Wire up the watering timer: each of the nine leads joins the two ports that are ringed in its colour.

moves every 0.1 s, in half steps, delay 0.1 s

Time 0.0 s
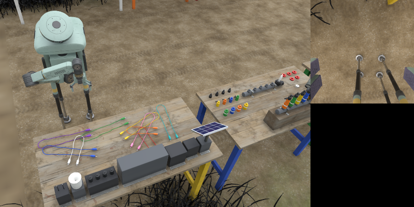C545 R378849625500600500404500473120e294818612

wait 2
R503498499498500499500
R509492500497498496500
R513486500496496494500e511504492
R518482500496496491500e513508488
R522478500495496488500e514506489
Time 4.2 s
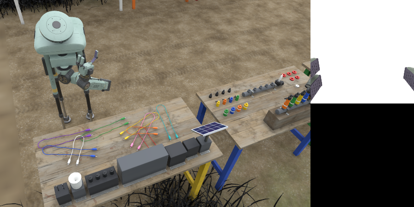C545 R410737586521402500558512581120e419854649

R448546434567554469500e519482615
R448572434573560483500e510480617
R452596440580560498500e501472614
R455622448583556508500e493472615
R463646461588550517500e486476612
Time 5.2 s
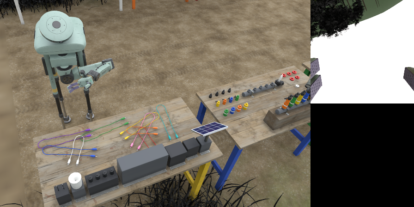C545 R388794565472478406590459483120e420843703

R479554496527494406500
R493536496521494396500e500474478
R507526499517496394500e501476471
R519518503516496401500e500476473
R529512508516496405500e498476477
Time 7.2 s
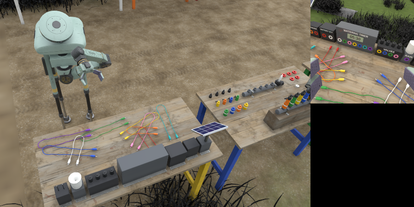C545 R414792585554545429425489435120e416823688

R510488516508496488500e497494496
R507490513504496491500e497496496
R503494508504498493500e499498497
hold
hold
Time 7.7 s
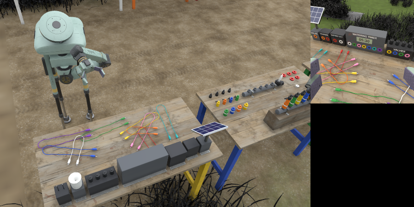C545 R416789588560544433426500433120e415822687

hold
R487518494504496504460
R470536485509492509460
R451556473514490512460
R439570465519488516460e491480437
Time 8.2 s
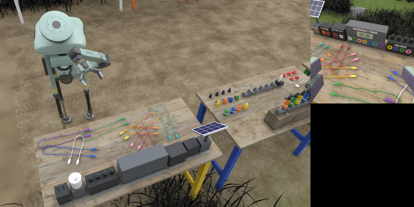C545 R412794586561549437428500430113e415820685

R430582460521486520460
R428584461521484522460
R425586462521484522460
R426586460519484521460e479486422
R426586460518484522460e477492421
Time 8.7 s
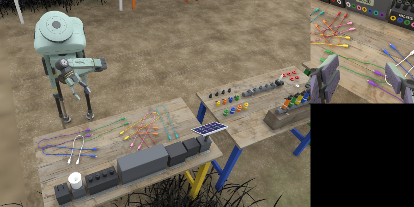C545 R392817576558570457439502421069e411815665

R424586460519484525462e475502416
R426586460517484524500e475512416
R426584460516484526500e477522417
R424586460516484526500e476528419
R424586460514484525500e474534422
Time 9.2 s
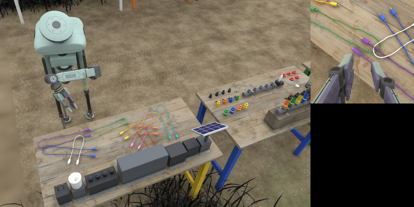C545 R371841566545587479452504413026e403816643

R424586460513484527500e474538427
R425584462512484526500e473532437
R430578465510486525500e475532447
R438570467509488522500
R454552475507490517500
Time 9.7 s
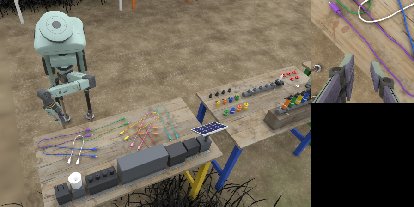C545 R351863556526596496464506407026e395825624

R468536484503494513500
R484516492501496507500
hold
hold
hold
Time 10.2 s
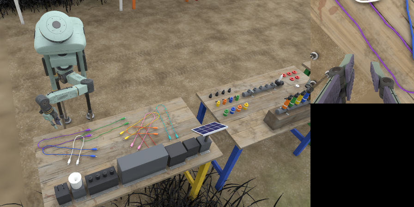C545 R345870553519598501468507405026e392831618

B503501501
B511503503
B522506507
B535509510
B545511513
B553513516
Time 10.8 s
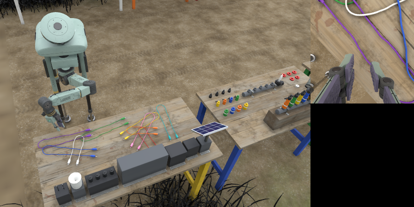C545 R353870545519598501470506405026e399831611

B558515518
B560516518
B561516518
B561516518
B555515517
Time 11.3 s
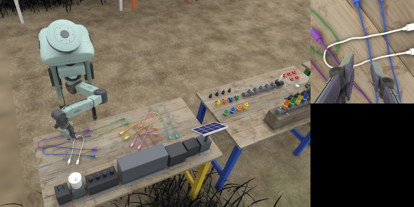C545 R382870520519598502476506403026e424831589

B549513515
B541511513
B531508510
B519505506
hold
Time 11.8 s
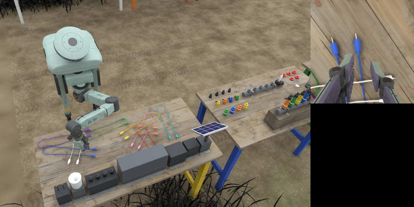C545 R407870501518598503482507402026e444831573

hold
hold
hold
hold
hold
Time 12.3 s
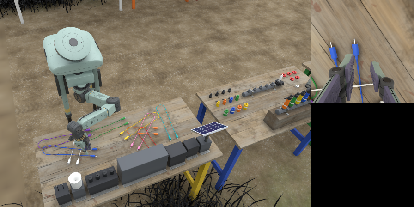C545 R409870501519598503482507402026e446831572

hold
E493506
E477522
E461538
E459540
hold
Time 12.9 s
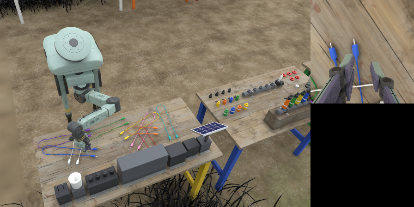C545 R409870500519598503482507402026e446831572

hold
hold
hold
hold
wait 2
R504518506500496500500e506492511
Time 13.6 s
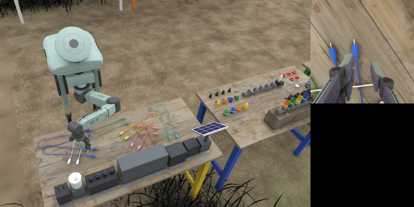C545 R409870500519598503482507402026e446831572

R507538514500490500500e511488523
R512554521500486500500e518502524
R512560521500484500500e520518518
R510560516500488500500e518524513
R505554509500494500500
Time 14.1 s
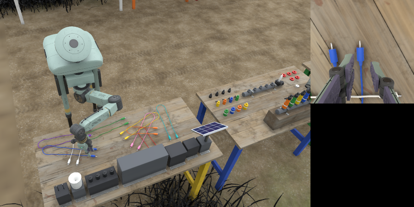C545 R411881504519598505491506401026e449831576

R501542503
R500528500
R500512500
R500504500
hold
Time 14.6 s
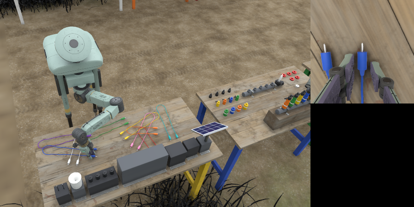C545 R412890505519598505494506400026e451836576

hold
R500502500500500500490
R500502500500500500490
R500502500500500500490
R501502498500500500477
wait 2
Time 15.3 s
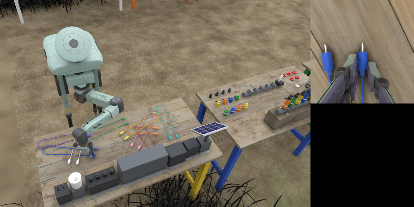C545 R412890506518598505494506400015e452836576

hold
hold
R500488500
R500464500
R505440498498514499500
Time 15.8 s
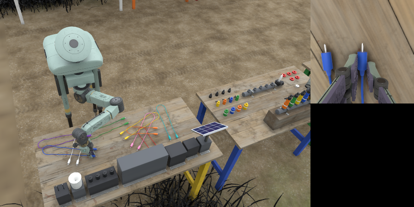C545 R412889505518598505494506400014e451836576

R514430493496540498500e499468517
R523438489496564498500e506476525
R527462488496576500500e516500527
R529486485496578500500e524520529
R530498483496578500500e525528527
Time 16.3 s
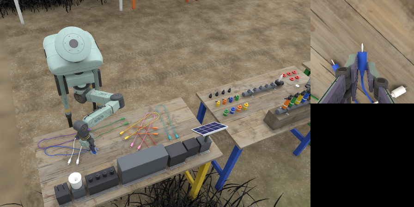C545 R416874503519598494454504411013e453831581

R532506473496574500500e521530521
R538518456495568502500
R537526449497550501500
R527526457498522499500
R516518470498506499500
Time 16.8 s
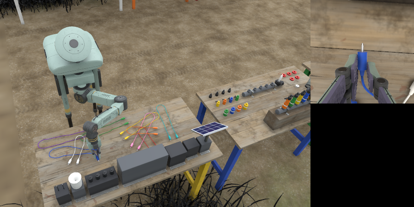C545 R425877494509598482410500456013e457840584

R504508486
hold
R500500500
hold
R509500486
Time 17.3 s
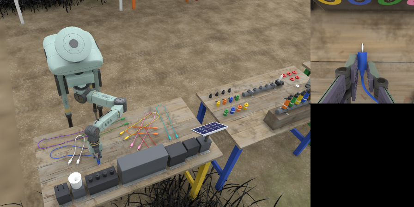C545 R427880490509598480409500458013e457842582

R525500461502500501500
R531500448e478496466
R528500454e480494471
R520498465e485498475
R514500475e489498482
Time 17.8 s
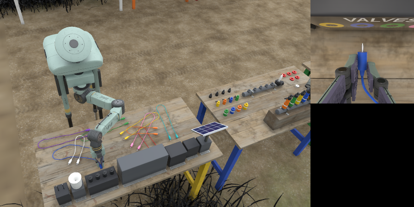C545 R433880481508598482409500458013e453842576

R508500482
R507498485500502500500
R506498487
R506500487498500499500
R506500487495500497500
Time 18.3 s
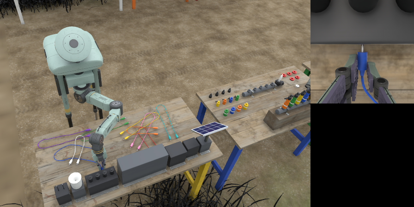C545 R435880476508598482409500459013e450842572

R507500485495500497500
R508500484
R508500482495498497500
R509500480
R511500481495500497500
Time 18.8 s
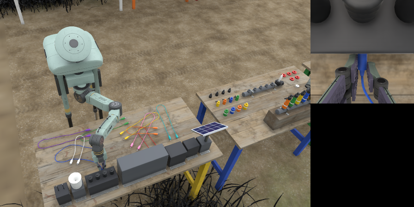C545 R436880473509598480409500459013e449842571

hold
R510502483
R507502490496500498500
R502502501498500499500
R499502506
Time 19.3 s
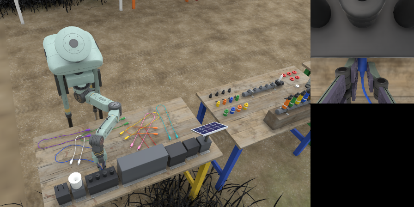C545 R436879472509598481409500459014e448842570

R498502508
hold
hold
R499500506504498502512
hold
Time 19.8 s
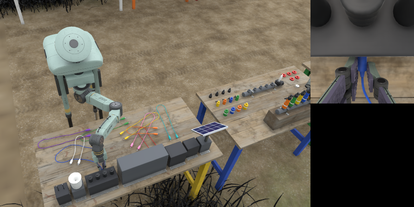C545 R436880472509597479409500459013e450842571

hold
hold
R497498501
R494482508
R491464520e502476510
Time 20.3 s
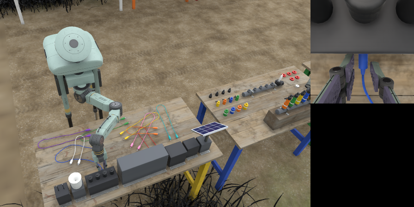C545 R436880474509598480409500458026e450842571

R483454536502500501500e507470523
R477452549504500502500e511472529
R479462545
R485474533
R492488516502500501500
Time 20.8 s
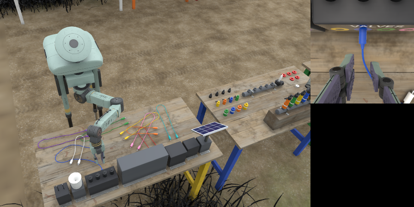C545 R432869483509598481409500458026e452836577

hold
R500500500502500501500
hold
R499500502
R494504517500488500500
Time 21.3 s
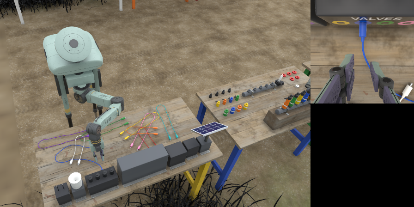C545 R431867485508598482409500458026e452835578

R486506535501474498500
R478508556503458497500e512486527
R471510572503446497500e513480535
R467514586503436497500e512482536
R464516591504432500500e510482536
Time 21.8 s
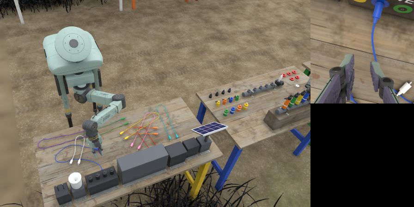C545 R426869497515598487425502434026e455833583

R467514586506436501500e506482529
R470510574506446501500e504484524
R479508554504460500500e501488516
R485506537504472500500e501490512
R492504518504486502500
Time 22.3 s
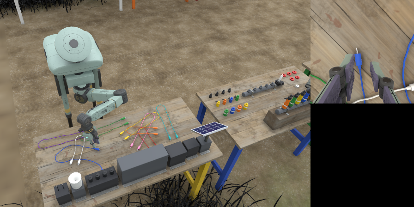C545 R419872518520598499469505405026e457829591

hold
R500500500
R500500500500500500500
R500500500
R500504500
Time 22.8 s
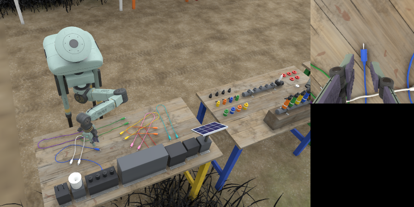C545 R418873520519598502475506403026e457828592

R498524499500496500500
R497548501500492500500
R497562501500494500500
R497564501500496500500
R498554499
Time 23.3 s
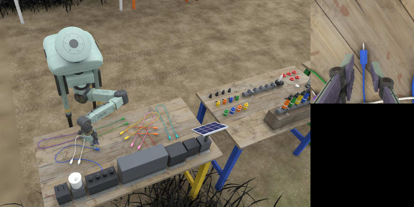C545 R417882520519598502479506402026e458832591

R500536500e504512500
R500518500
hold
hold
R500502500500500500490
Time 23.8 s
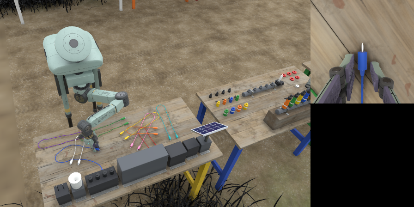C545 R417890520519598502480506402026e459836591

R500502500500500500490
R500502500500500500490
R501502498500500500480
hold
hold
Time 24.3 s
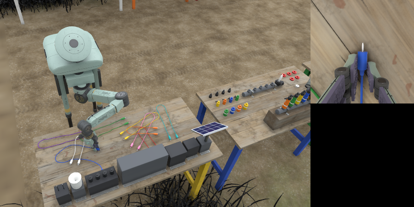C545 R417890520519598503480507402015e459836591

hold
hold
R500490500
R500468500
R504442500498502499500
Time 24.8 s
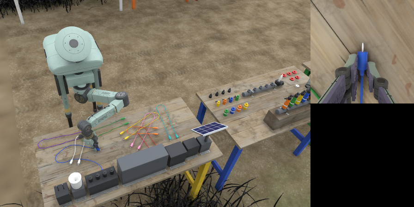C545 R417890520519598503480507402013e459835591

R514420498498506499500e492466512
R538420498500518500500e499470526
R573438499498536499500e513492543
R602466499496548500500e524516557
R614492498496554500500e528530564
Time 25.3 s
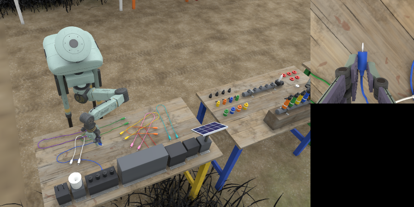C545 R425872520519598498466505406013e460830596

R615508498496558500500e520514567
R614510498496558498500e516514560
R613510495496556498500e517530545
R611516490496554500500e515542529
R600524478496544500500e510536507
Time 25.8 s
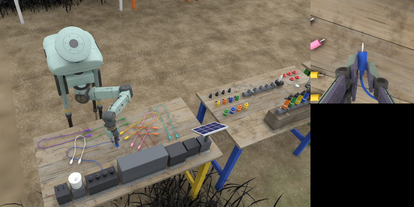C545 R456872518514598486423502436013e466836612

R583530464497532501500
R558530456498520499500
R529526461
R513516473
R501508487
